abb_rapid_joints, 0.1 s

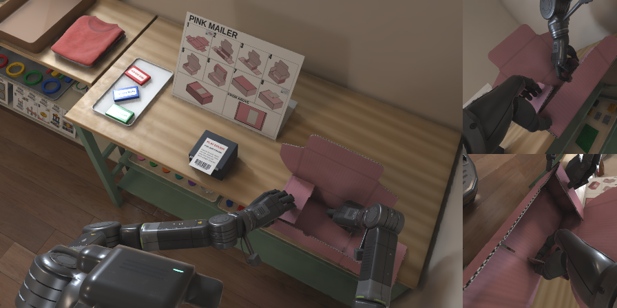R joints 44 20 -25 62 50 -77 -79, 582 -224 762, 23 -25 -94, 13 97 -22, 24, tips 10 29 125, 19 41 115, 6 96 121, -10 39 103, -28 74 109. L joints 31 20 -60 100 -14 -43 47, 504 -33 817, 50 -20 -84, -72 44 -53, 61, tips 16 -9 124, 21 -85 125, 4 -84 125, -12 -80 121, -27 -83 109. Torso joints 295. Base. Camera -14 -135 1924, 48 25 -84, 47 -88 1
T_ROB_R: MoveAbsJ [43.8,19.9,-24.9,62.3,50.3,-76.7,-78.7], vmax, fine, tool0;
T_ROB_R: g_MoveTo 24.3;
T_ROB_R: Set_thumb [10.2,28.9,124.6];
T_ROB_R: Set_index [19.4,40.8,115.4];
T_ROB_R: Set_middle [5.6,95.7,120.9];
T_ROB_R: Set_ring [-10.2,39.3,103.3];
T_ROB_R: Set_little [-27.8,74.0,108.8];
T_ROB_L: MoveAbsJ [30.6,20.0,-59.6,100.4,-13.7,-43.1,47.4], vmax, fine, tool0;
T_ROB_L: g_MoveTo 61.1;
T_ROB_L: Set_thumb [15.7,-8.7,124.3];
T_ROB_L: Set_index [20.6,-85.4,125.5];
T_ROB_L: Set_middle [3.8,-84.1,125.2];
T_ROB_L: Set_ring [-12.4,-80.3,121.4];
T_ROB_L: Set_little [-27.1,-82.8,109.4];
Set_torso [295.3];
Set_base [0.0,0.0,0.0];

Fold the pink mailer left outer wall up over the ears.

T_ROB_R: MoveAbsJ [44.1,19.4,-25.5,59.6,50.1,-76.6,-79.5], vmax, fine, tool0;
T_ROB_R: g_MoveTo 7.9;
T_ROB_R: Set_thumb [12.4,44.1,120.6];
T_ROB_R: Set_index [20.9,33.3,109.9];
T_ROB_R: Set_middle [0.9,89.5,124.9];
T_ROB_R: Set_ring [-9.9,36.3,102.8];
T_ROB_R: Set_little [-27.2,73.4,109.4];
T_ROB_L: MoveAbsJ [36.8,25.1,-64.0,100.1,0.6,-38.6,41.9], vmax, fine, tool0;
T_ROB_L: g_MoveTo 61.0;
T_ROB_L: Set_thumb [14.6,-9.2,124.3];
T_ROB_L: Set_index [21.0,-85.0,125.6];
T_ROB_L: Set_middle [3.8,-83.7,125.2];
T_ROB_L: Set_ring [-12.4,-80.7,121.4];
T_ROB_L: Set_little [-27.3,-83.0,109.3];
